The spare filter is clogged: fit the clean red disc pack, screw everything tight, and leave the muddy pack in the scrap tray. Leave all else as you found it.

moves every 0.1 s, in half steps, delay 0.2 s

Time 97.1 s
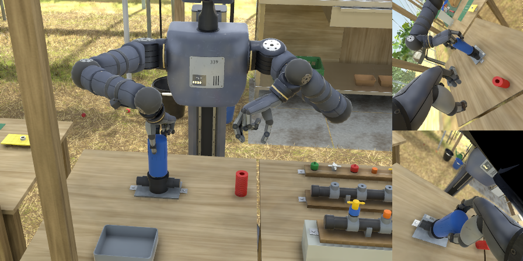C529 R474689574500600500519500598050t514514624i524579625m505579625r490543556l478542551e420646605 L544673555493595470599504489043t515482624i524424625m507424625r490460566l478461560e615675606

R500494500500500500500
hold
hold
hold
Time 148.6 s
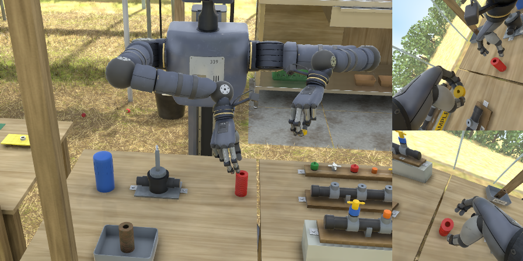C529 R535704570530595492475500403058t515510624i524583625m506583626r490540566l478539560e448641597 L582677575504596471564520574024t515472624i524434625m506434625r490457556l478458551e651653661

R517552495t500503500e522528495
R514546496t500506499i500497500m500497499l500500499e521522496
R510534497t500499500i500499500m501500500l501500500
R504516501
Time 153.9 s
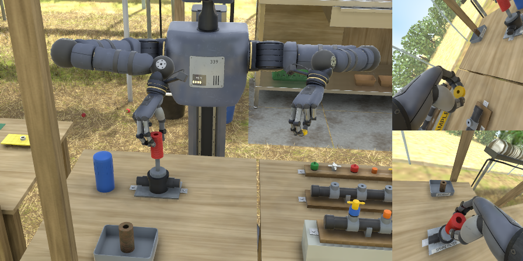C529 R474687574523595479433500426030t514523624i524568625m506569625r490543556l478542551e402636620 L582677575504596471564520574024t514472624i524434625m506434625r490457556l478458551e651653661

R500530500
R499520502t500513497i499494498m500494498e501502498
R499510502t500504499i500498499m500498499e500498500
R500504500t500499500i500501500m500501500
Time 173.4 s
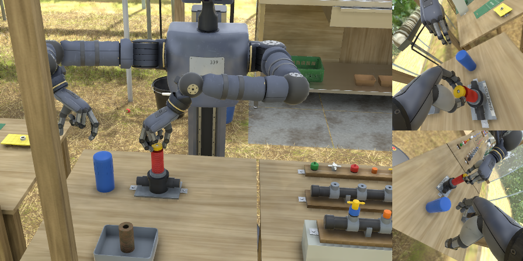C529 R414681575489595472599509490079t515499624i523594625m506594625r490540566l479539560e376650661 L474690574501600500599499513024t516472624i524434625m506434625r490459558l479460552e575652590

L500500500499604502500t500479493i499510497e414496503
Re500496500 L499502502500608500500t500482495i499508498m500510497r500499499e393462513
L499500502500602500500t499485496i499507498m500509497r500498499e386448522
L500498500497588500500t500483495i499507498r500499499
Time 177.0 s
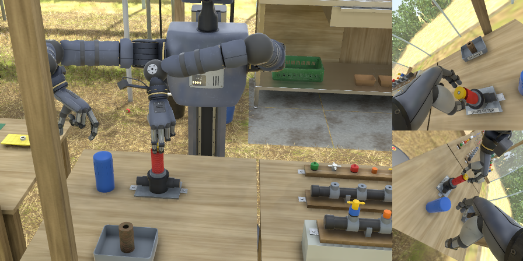C529 R414681575489595472599509490079t515499624i523594625m506594625r490540566l479539560e376649661 L474690573500600499472501596037t515479624i524428625m506427625r490460566l479461560e547626599

L503502502501474498500i500511500m500512500
L502500501500494500500t499500500i499500500m500500499
L502502501500514500500t501491497i499500499m500502497r500500499l500500499
L502502501500542500500t502482495i498504498m500506496r500500497l501500497
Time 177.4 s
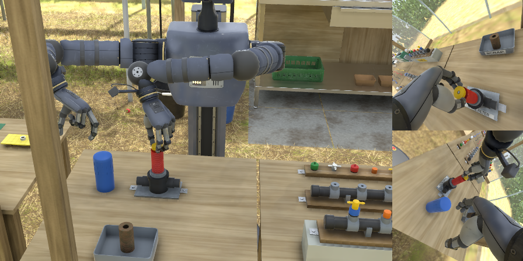C529 R414681575489595472599509490079t515499624i523594625m506594625r490540566l479539560e376649661 L474690573500600500438500579026t515475625i525435626m506434626r490460566l479461560e539635599

L502500501500568500500t502479493i499508497m500509496
L501500498502590501500t501481494i499509497r500500497
L501500498502604501500t500479494i499511497m499511497r500500497l500500498e596526471
L501500498500610500500l500500498
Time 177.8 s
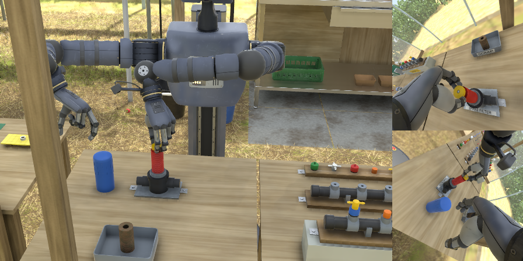C529 R414681575489595472599509490079t515499624i523594625m506594625r490540566l479539560e376649661 L474690574500600500456500590025t516473624i524433625m506433625r490460564l479461558e545634597

L501500498500610500500r500500497l500500498
L501500498500606500500r500500497l501499498e586528491
L501500498502602501500
L501500498502596501500r500499498l500499498
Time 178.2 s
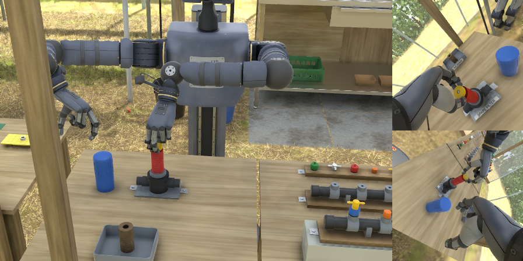C529 R414681575489595472599509490079t515499624i523594625m506594625r490540566l479539560e376649661 L474690574501600500541500591024t516473624i524434625m505435625r490460560l479461555e565640592

L501500498502592501500
L500500500502590501500
L500500500502588501500t499480493r499499499l500499498
L500500500502590501500
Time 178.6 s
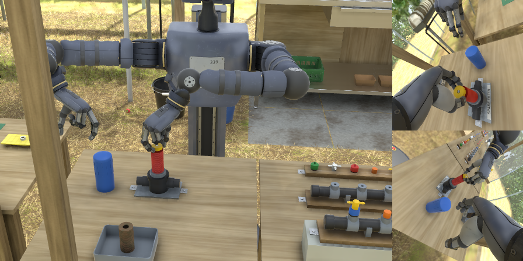C529 R414681575489595472599509490079t515499624i523594625m506594625r490540566l479539560e376649661 L474690574501600500591499541024t517473624i524434625m505434625r491459558l479459553e576648591

L500502500500594500500
L500502500500600500500t498481494m501509496r500499499e426520500
Re500500500 L500502500500604500500t497483495i498509498m501508497e408488507
Re499500502 L500502500500608500500t498481494m501509496r500499499e392456514
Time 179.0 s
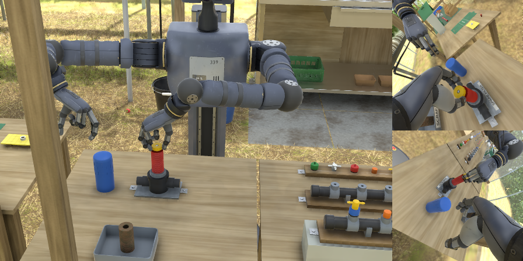C529 R414681575489595472599509490079t515499624i523594625m506594625r490540566l479539560e376649661 L474690574500600500597500475024t517473624i524434625m505434625r490459557l478459551e570657590

L500500500500600500500t499480493i498510497m500510496r500499499e389450525
L500500500500584500500t500482495i499509498m500509497
L500500500498556499500t500492498i500504499m500504499
L500500500498528499500t500501500i500499500m500499500r500501500
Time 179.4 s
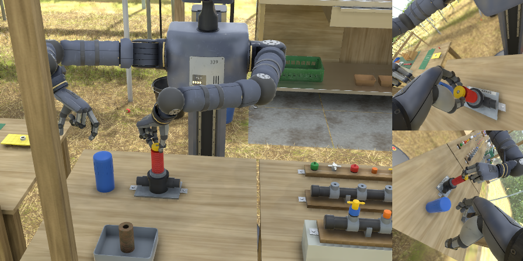C529 R414681575489595472599509490079t515499624i523594625m506594625r490540566l479539560e376649661 L474691574500600500552501415024t515473624i524434625m506434625r490458556l478458551e549651593

L500500500498510499500t500502500i500498500m500498500
Lt499502500i500496500m500496500
Lt499503500i500496500m500496500
Lt500503500m500496500
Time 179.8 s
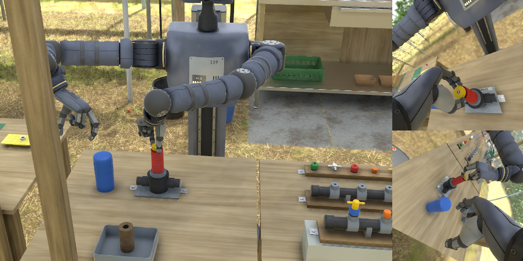C529 R414681575489595472599509490079t515499624i523594625m506594625r490540566l479539560e376649661 L474690574499600501527501404028t516475624i524433625m506433625r490458556l478458551e537650597

Lr500500502l500501501
L502500501500492500500i500498500m500498500r500500504l500501503
L502500501500480500500r499499505l500502506
L501500498500458500500r500501506e562500480
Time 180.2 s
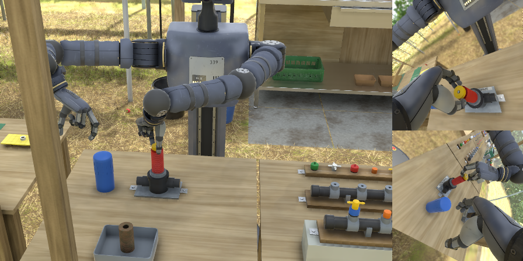C529 R414681575489595472599509490079t515499624i523594625m506594625r490540566l479539560e376649661 L474691574500600500527500404034t515478624i524429625m506429625r490458556l478458551e537650597

L501500498500436500500r500500504l500501502
L503500500499414502500l501500502
L502500501499400502500r500500502e620488483
L502498501499398502500
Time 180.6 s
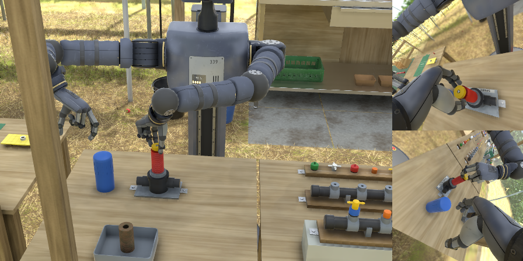C529 R414681575489595472599509490079t515499624i523594625m506594625r490540566l479539560e376649661 L474691573501600500554500416037t515479624i524427625m506427625r490459563l478461556e549650593

L499498502499400502500l500500502
L499498502500406503500r500501501e557428512
L499498502500416503500
L502498501502422501500r500501501e509404527
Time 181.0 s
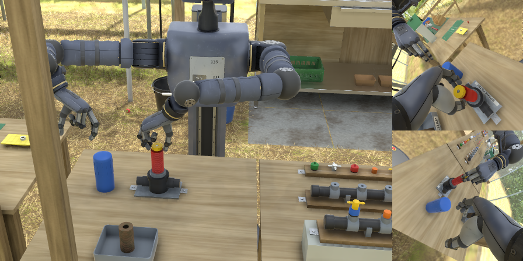C529 R415681575489595472599509490079t515499624i523594625m506594625r490540566l479539560e376649661 L474691573501600499597499475037t515479624i524427625m506427625r490459565l479461558e571645591

L500500500502424501500
L500500500500424500500
L499500502500424500500
L499498502500420500500e453450527
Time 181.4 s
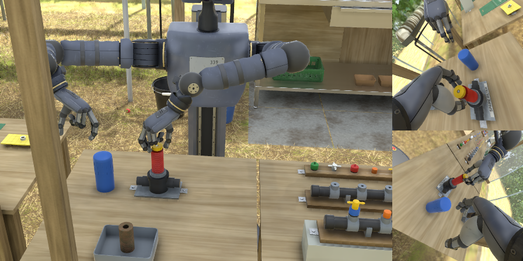C529 R414681575489595472599509490079t515499624i523594625m506594625r490540566l479539560e376649661 L474691573500600500594500534037t515479624i524427625m506427625r490460566l478461559e574625596

L500498500499416502500e452476516
L500500497499410502500e443494508
L498500499500400500500e437526493
L497498500500394500500e433562478
